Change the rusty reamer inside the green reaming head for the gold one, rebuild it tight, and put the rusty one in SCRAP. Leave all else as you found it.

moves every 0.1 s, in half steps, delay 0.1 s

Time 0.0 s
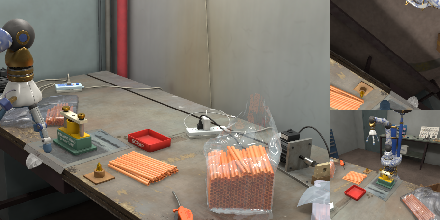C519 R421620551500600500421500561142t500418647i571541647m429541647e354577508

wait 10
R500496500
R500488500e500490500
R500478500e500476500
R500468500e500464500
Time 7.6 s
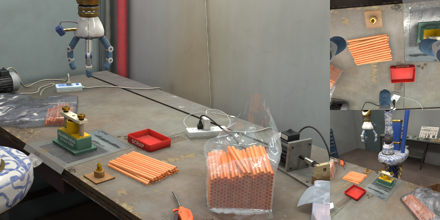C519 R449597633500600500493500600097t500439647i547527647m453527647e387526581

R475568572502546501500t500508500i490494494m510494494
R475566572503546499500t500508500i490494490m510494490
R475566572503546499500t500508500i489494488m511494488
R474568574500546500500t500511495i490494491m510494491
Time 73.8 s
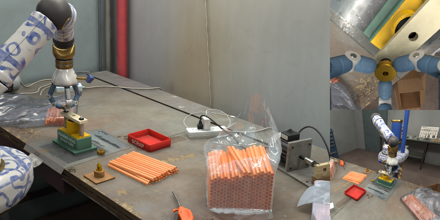C519 R420648691500600500430500428024t500480632i518510633m483510632e428554617

R499498497497616501500
R500498500497618501500
R502500501500618500500
R500500500501616498500t500499500m499501500
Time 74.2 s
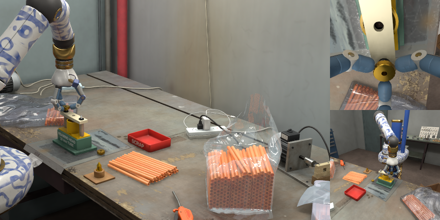C519 R420648691500600500400500504029t500477632i520511632m481511632e421550618

R500500500498616499500m499501501
R500500500498616499500t500499501
R500500500500618500500
R499498497500618500500
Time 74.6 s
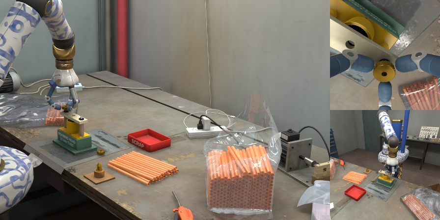C519 R420648691500600500437500578030t500476632i520511632m480512632e414547620

R501498498500616500500e478494506
R500500500498616499500
R500500500498616499500
R500500500500618500500
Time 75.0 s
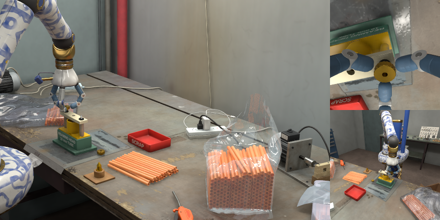C519 R420648691500600500517500599031t500476633i520511632m479512633e408546622

R501500498500618500500
R501500498500616500500
R500498500499616497500
R500500500499616497500
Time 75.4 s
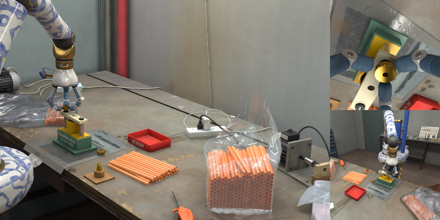C519 R420648691500600500585500552031t500476633i520511632m479512633e402544623

R500500500500618500500
R500500500500618500500
R500498500501616498500
R500500500499616497500
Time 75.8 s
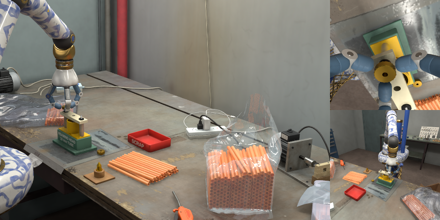C519 R420648691500600500595500470031t500476633i520511632m479512633e397544626

R500500500500616500500
R502500501500618500500
R501500498501612498500
R500500500499592497500
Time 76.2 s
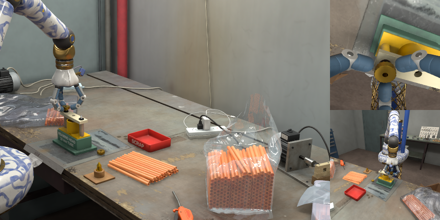C519 R420648691500600500540500408031t500476633i520511632m479512633e391545628

R500498500500568500500
R500498500500536500500
R501500498500512500500
R500500500
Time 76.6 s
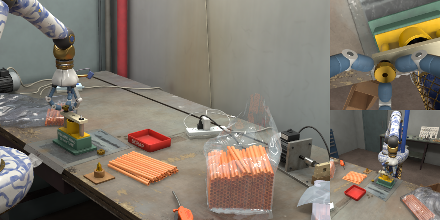C519 R420648691500600500490500400031t500476633i520511632m479512633e387545629

hold
Rt500503500i498499500m502498500
Rt500506500i496498500m504497500
R500500500500496500500i496498500m504497500
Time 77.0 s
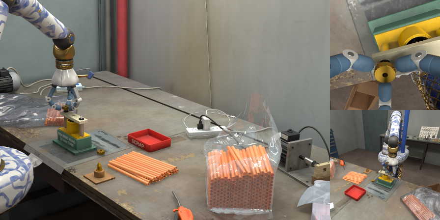C519 R420648691500600500490500401028t500478633i519511632m480511633e387545629

R500500500500488500500t500504500i496498500m505498500
R500500500500476500500t500499500i496498500m501500500
R499500497500454500500t500500499i498499499m503499499
R501500498500430500500t500503497i495497496m506497496e524496491
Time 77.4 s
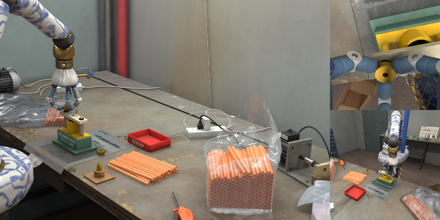C519 R420648691500600500503500400022t500481633i516509633m483509633e388545629

R500500500500404500500t500506496i493495494m509496494
R500498500499388502500t500506496i492494494m509496494
R499498502499380502500
R499498502502378501500
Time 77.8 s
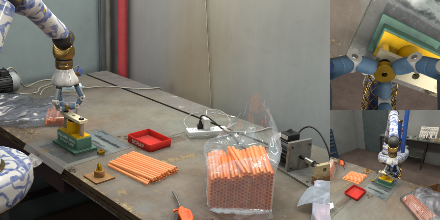C519 R420648691500600499567500426020t500482632i515509632m484509632e393544627

R500498500502376501500i493494495
R500498500499378502500
R500498500499378502500
R499498502501378503500
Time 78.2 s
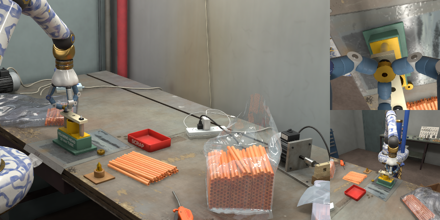C519 R420648691500600500600500506020t500482632i515509632m484509632e399544625

R498498499502378501500
R498498499500378500500
R498498499500378500500
R498498499499378502500
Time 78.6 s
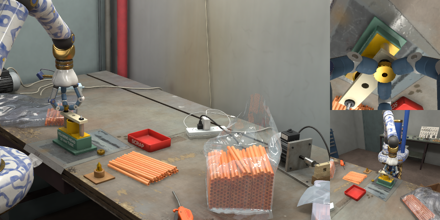C519 R420648691500600500558500581020t500482632i515509632m484509632e404545623

R498496499500378500500
R500498500500378500500
R498498499500378500500
R500498500499378502500
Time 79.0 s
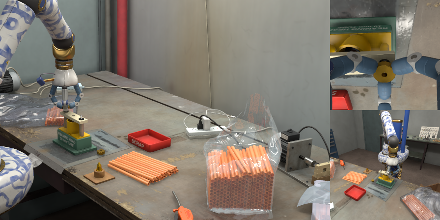C519 R420648691500600500474500597020t500482632i515509632m484509632e410546621

R498496499501376503500
R500496500502376501500
R500498500502378501500e537514490
R500498500500378500500
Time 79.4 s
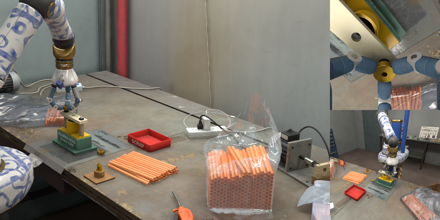C519 R420648691500600500408500540020t500481632i515509632m484508632e417548619

R500496500500378500500
R500496500502378501500
R500498500502378501500t500505498i493493495m507496495
R500498500502382501500
